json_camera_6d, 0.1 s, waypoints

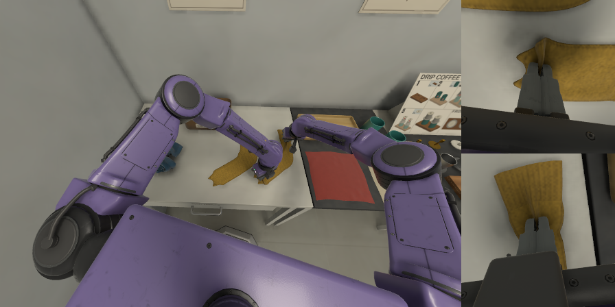R 301 -76 822, 3 17 98, 100 7 -4, 3. L 140 107 712, 1 53 85, 88 -40 24, 4. Base. Head 17 58. Camera 1475, 0 -53 -85
{"right": {"position": [0.301, -0.076, 0.822], "rotation": [0.072, -0.983, 0.168, 0.997, 0.066, -0.042], "gripper": 0.003}, "left": {"position": [0.140, 0.107, 0.712], "rotation": [-0.467, -0.750, 0.468, 0.884, -0.399, 0.242], "gripper": 0.004}, "base": [0.000, 0.000, 0.000], "head": [0.296, 1.013]}

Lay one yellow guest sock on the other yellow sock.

{"right": {"position": [0.280, -0.096, 0.798], "rotation": [0.070, -0.982, 0.175, 0.997, 0.063, -0.045], "gripper": 0.003}, "left": {"position": [0.120, 0.089, 0.686], "rotation": [-0.467, -0.748, 0.471, 0.884, -0.396, 0.247], "gripper": 0.000}, "base": [0.000, 0.000, 0.000], "head": [0.295, 1.013]}
